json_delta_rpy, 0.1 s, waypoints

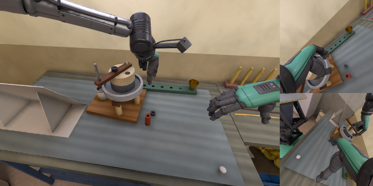R 383 -244 216, 0 0 -100, -1 100 0, 96, tips 15 -27 114, 21 120 115, 4 120 116, -13 121 113, -28 117 92. L 524 27 249, 0 0 -100, -99 11 0, 38, tips 15 -20 124, 24 -73 125, 6 -73 125, -10 -40 66, -21 -39 60. Base. Head 8 38. Camera 124 12 539, 72 11 -68, 14 -99 -1

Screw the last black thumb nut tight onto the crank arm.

{"right": {"position": {"x": 0.0, "y": 0.0, "z": 0.3}, "rotation": {"roll": -0.1, "pitch": 0.0, "yaw": -0.2}, "thumb": {"thumb_x": 0.9, "thumb_y": 0.1, "thumb_z": -0.1}, "index": {"index_x": 0.0, "index_y": 0.5, "index_z": 0.0}, "middle": {"middle_x": 0.0, "middle_y": 0.4, "middle_z": -0.3}, "ring": {"ring_x": -0.1, "ring_y": 0.2, "ring_z": -0.1}, "little": {"little_x": -0.2, "little_y": 0.6, "little_z": -0.3}}, "left": {"position": {"x": -2.6, "y": -20.9, "z": -53.4}, "rotation": {"roll": 0.0, "pitch": 0.1, "yaw": 17.4}, "grip": 0.41, "thumb": {"thumb_x": 0.2, "thumb_y": 0.7, "thumb_z": 0.1}, "index": {"index_x": 0.0, "index_y": 0.7, "index_z": -0.1}, "middle": {"middle_x": 0.0, "middle_y": -1.0, "middle_z": -0.2}, "ring": {"ring_x": 0.0, "ring_y": -0.1, "ring_z": -1.0}, "little": {"little_x": 0.1, "little_y": 0.0, "little_z": -0.8}}, "base": {"forward": 0.8, "left": -0.4, "turn_left": 0.0}, "head": {"pan": -0.1, "tilt": -0.1}}
